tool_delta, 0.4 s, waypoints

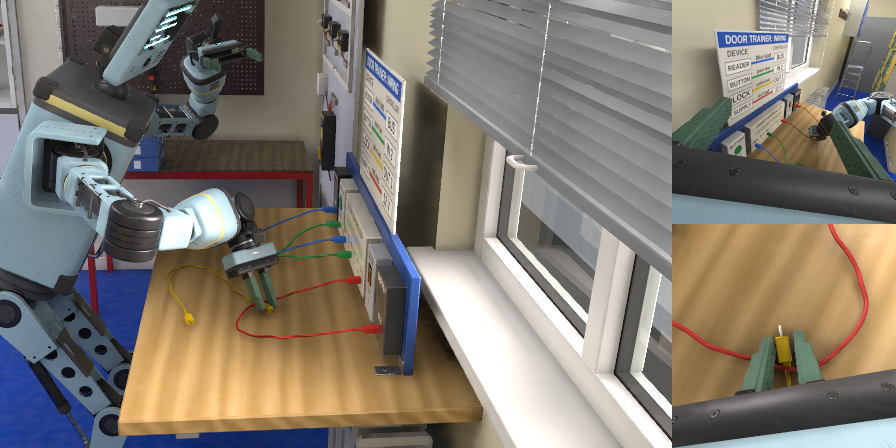R -120 744 1517, 38 83 -42, -72 -2 -69, 22. L -237 320 2040, 57 7 -82, -82 15 -56, 110. Base. Camera 764, 1 35 94, 100 -4 0

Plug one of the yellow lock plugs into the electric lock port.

R499500502 L500500500
